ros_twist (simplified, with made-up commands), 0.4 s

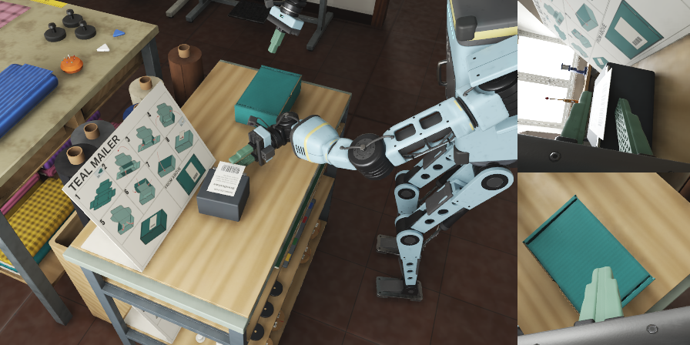R 620 -117 1018, 33 37 -87, 74 -67 0, 0. L 660 302 907, 64 76 -10, -7 -8 -99, 29. Base. Camera 431 1181 1895, 12 -65 -75, -98 -18 0

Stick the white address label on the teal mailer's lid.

right_twist: {linear: {x: 0.000, y: 0.000, z: 0.000}, angular: {x: 0.00, y: 0.00, z: 0.00}}
right_gripper: {position: 0.000}
left_twist: {linear: {x: 0.000, y: -0.001, z: -0.001}, angular: {x: 0.00, y: 0.00, z: 0.00}}
left_gripper: {position: 0.013}
cmd_vel: {linear: {x: 0.000, y: 0.000}, angular: {z: 0.000}}
